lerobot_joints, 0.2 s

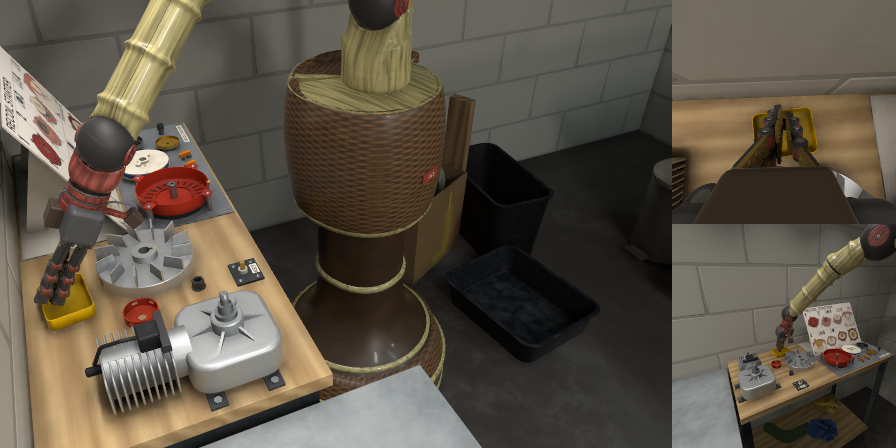R joints 89 42 27 66 -36 22 57, -11 -824 40, -21 -45 -87, -91 42 0, 3. Torso joints 245. Base. Camera 831 -1110 718, -52 62 -58, 77 64 0
{"j1.pos": 88.6, "j2.pos": 41.8, "j3.pos": 26.8, "j4.pos": 65.9, "j5.pos": -36.1, "j6.pos": 22.2, "j7.pos": 57.4, "grip.pos": 3, "t1.pos": 245.2, "forward.pos": 0.0, "left.pos": 0.0, "turn_left.pos": 0.0}

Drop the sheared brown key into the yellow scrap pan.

{"j1.pos": 88.6, "j2.pos": 42.0, "j3.pos": 26.7, "j4.pos": 65.8, "j5.pos": -36.0, "j6.pos": 22.3, "j7.pos": 57.3, "grip.pos": 14, "t1.pos": 245.2, "forward.pos": 0.0, "left.pos": 0.0, "turn_left.pos": 0.0}
